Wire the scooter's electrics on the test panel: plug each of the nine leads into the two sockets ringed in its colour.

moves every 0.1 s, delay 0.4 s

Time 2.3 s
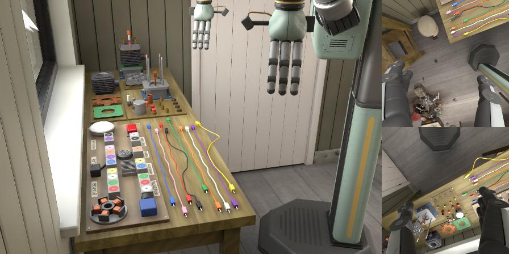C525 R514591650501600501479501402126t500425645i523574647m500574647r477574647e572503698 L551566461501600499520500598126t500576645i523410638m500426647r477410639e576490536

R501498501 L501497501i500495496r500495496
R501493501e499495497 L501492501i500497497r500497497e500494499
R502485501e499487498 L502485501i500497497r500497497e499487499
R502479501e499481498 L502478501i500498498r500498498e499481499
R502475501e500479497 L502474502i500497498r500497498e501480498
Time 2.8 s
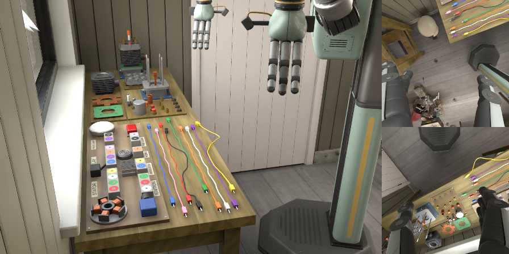C525 R514591650501600501479501402126t500425645i523574647m500574647r477574647e572503698 L551566461501600499520500598126t500576645i523402633m500426647r477402633e576490536

R502473501e500478496 L501473502e502479498
R502475501e500479496 L502475501i500497497r500497497e502480498
R501479501e499481497 L502479500e500481498
R501479501e499481497 L502478501i500499499r500499499e500481498
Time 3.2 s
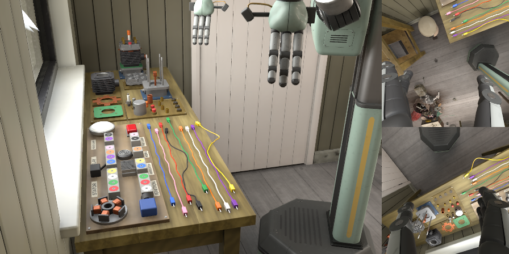C525 R514586650500600501479501402126t500425645i523574647m500574647r477574647e573498698 L551561461501600499520501598126t500576645i523401632m500426647r477401632e576485536

R501480501e499481497 L501480501e499481498
R502479501e499480497 L501478501e499481498
R502479501e499481498 L502479501e499481498
R502478501e499481498 L502478501e499480498
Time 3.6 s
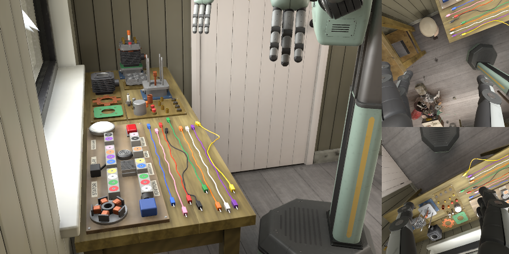C525 R514575650500600501479501402126t500425645i523574647m500574647r477574647e573488698 L551550461500600499520501598126t500576645i523398629m500426647r477398629e577475536

R502479501e499480497 L502478502e499480498
R502478501e499480497 L502477502e500480498
R502479501e498481497 L502479501e499481498
R502484501e497483498 L502484501e496483499
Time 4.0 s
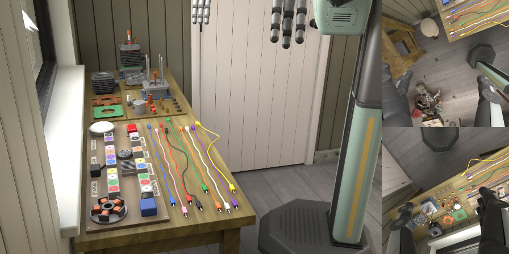C525 R514566650500600501479501402126t500425645i523574647m500574647r477574647e573479698 L551541461501600499520501598126t500576645i523397629m500426647r477397629e577466536

R502492501e497491498 L502492501e496490499
Re498499497 L501497501
hold
R501498501
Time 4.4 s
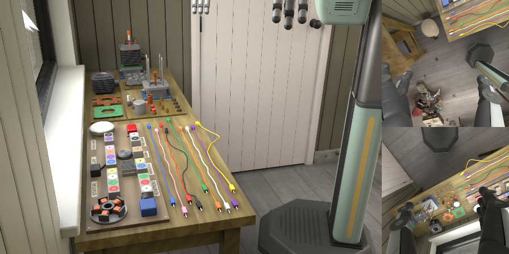C525 R514557650500600501479501402126t500425645i523574647m500574647r477574647e573470698 L551532461501600499520500598126t500576645i523397629m500426647r477397629e577457536

hold
hold
B503500500
B509502499
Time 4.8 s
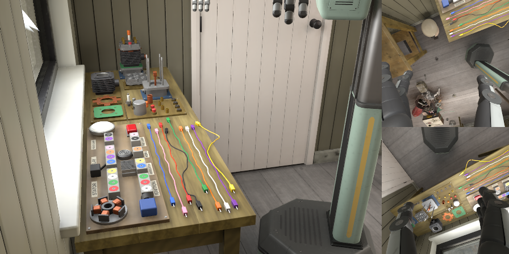C525 R514555650501600501479501402126t500425645i523574647m500574647r477574647e572468698 L551530461501600499520500598126t500576645i523397629m500426647r477397629e576454536

B519503498
B528505498
B536506497
B542508496
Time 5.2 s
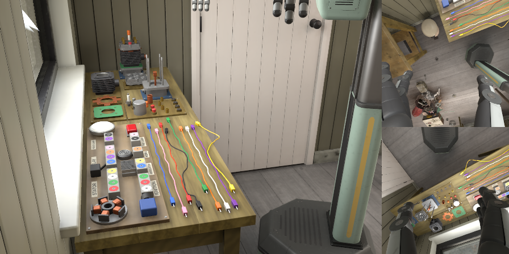C525 R514555650500600501479501402126t500425645i523574647m500574647r477574647e571468698 L551530461500600499520501598126t500576645i523397629m500426647r477397629e575454536

B548508496
B550508496
B551509496
B551509496
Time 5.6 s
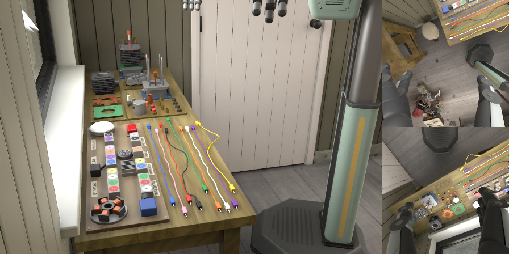C525 R503555652500600501478501402126t500425645i523574647m500574647r477574647e561468699 L539530462500600499521500598126t500576645i523397629m500426647r477397629e564454537

B549508496
B544507496
B539507497
B532506498
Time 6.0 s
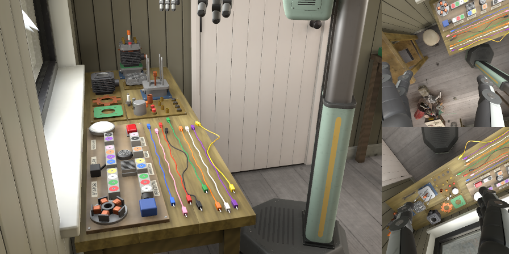C525 R481555654501600501477501403126t500425645i523574647m500574647r477574647e540468701 L514530464501600499522501598126t500576645i523397629m500426647r477397629e541454539

B524504498
B515502498
hold
hold
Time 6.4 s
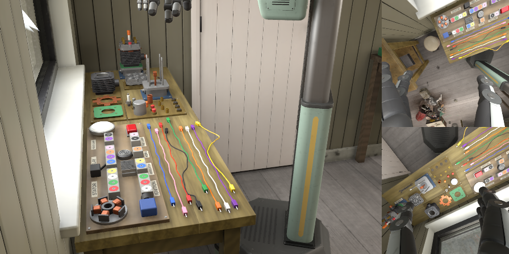C525 R461555657501600501476501403126t500425645i523574647m500574647r477574647e521467703 L492530467501600499523500597126t500576645i523397629m500426647r477397629e520454541

hold
hold
hold
hold
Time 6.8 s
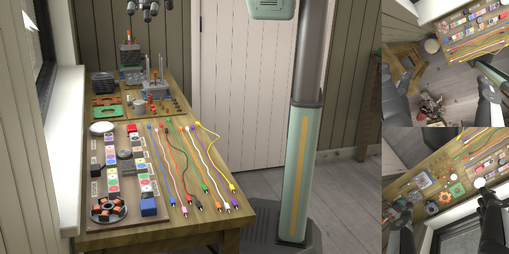C525 R453555658501600501476501403126t500425645i523574647m500574647r477574647e515467705 L484530468501600499523500597126t500576645i523397629m500426647r477397629e513454542

hold
hold
hold
hold
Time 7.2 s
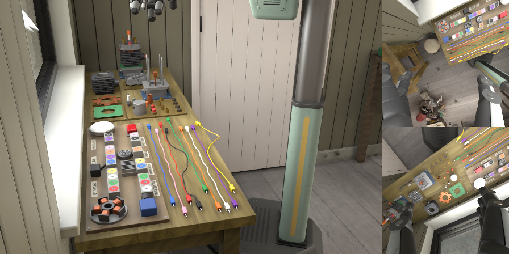C525 R455555658500600501476501403126t500425645i523574647m500574647r477574647e515468704 L486530468500600499523500597126t500576645i523397629m500426647r477397629e513454542

hold
hold
L500501501
L501501501
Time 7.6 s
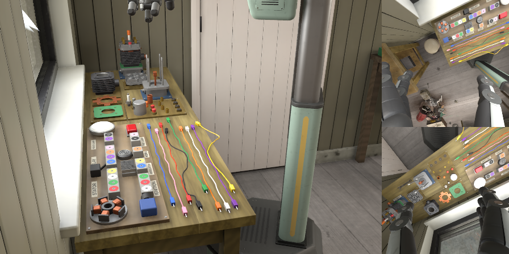C525 R454555658501600501476501403126t500425645i523574647m500574647r477574647e515468704 L485530468501600499523500597126t500576645i523397629m500426647r477397629e513454542

L502501501499500500500
L503502501
L503503501499500499500
L503503501499500499500
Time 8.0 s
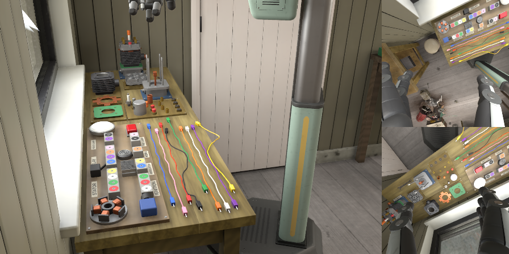C525 R454555658501600501476501403126t500425645i523574647m500574647r477574647e515468704 L485530468500600499523501597126t500576645i523397629m500426647r477397629e513454542

L502504500498500499500
L503505500
L503506500498500500500
L504506499497500499500e486509504
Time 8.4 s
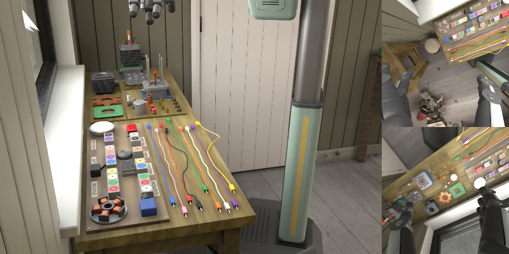C525 R454555658501600501476501403126t500425645i523574647m500574647r477574647e515468704 L485532468502600498523501597126t500576645i523397629m500426647r477397629e510455543

L504506499497500499500e485510505
L504507500497500499500e486510505
L505507499496501499500e486510506
L505507498496501499500e485511506
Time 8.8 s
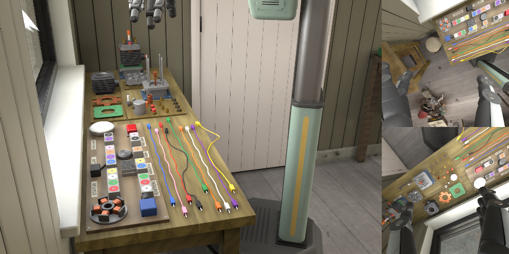C525 R454555658501600501476501403126t500425645i523574647m500574647r477574647e515468704 L486535467502600495523504597126t500576645i523397629m500426647r477397629e506457545

L505507498496500499500e485512505
L506507497495500499500e484513506
L507507497495501498500e483515508
L507506496494502498500e483516508
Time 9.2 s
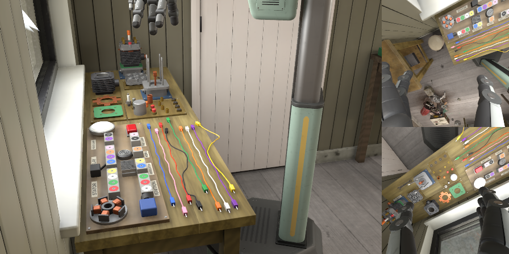C525 R454555658501600501476501403126t500425645i523574647m500574647r477574647e515468704 L487538466504599491524508597126t500576645i523397629m500426647r477397629e501460548

L507506496494501498500e483518509
L507506496493501499500e482520509
L507505495492502499500e482521509
L507504495492503498500e483522509
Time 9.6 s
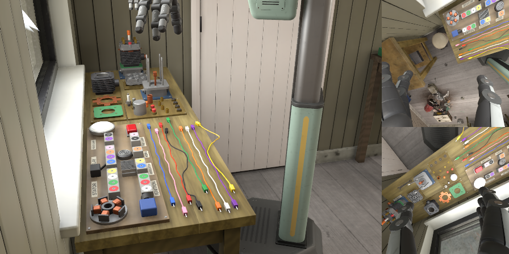C525 R454555658501600501476501403126t500425645i523574647m500574647r477574647e515467704 L489541464506599484525514596126t500576645i523397629m500426647r477397629e495465551

L508502494492503497500e483525510
L508501494491503497500e483527510
L507500494490504498500e483529511
L506498494489505498500e484531512
